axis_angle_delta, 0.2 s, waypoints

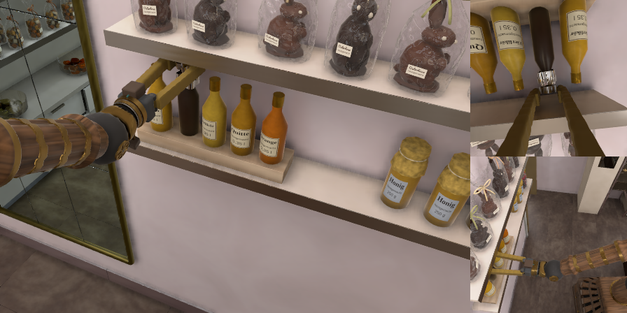R 974 -21 253, 99 -15 2, 15 99 -2, 51. Camera 151 -324 701, 75 15 -64, 23 -97 4

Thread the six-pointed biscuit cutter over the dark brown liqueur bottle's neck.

position: 0.2 0.0 -0.4; rotation: 0.10 0.99 -0.03 13.7; gripper: 4.5
